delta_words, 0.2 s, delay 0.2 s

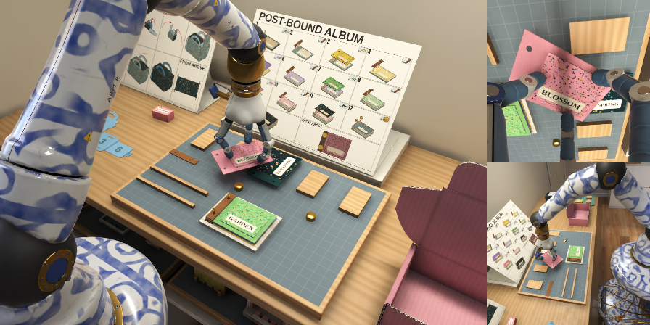R 6 563 742, 0 100 1, 93 -1 36, 64, tips 0 -39 146, 35 18 146, -37 19 146. Base. Camera 658, 0 63 78, 100 0 0

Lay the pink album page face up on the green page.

R right 10 down 3 near 82 cw 28 tipleft 1 close 15t500503499i492497498m509497498
